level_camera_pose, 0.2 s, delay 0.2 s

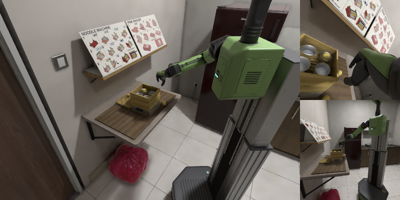R 72 608 1108, -6 96 29, -55 -27 79, 22, tips 15 21 124, 15 72 126, 7 44 74, -10 40 66. Base. Camera 828, 0 57 82, 100 1 0
R518652527494596529445473579022t500500500i500500500m500500500r500500500 B500500500

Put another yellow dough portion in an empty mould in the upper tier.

R526666527500598521444483581022i500499500
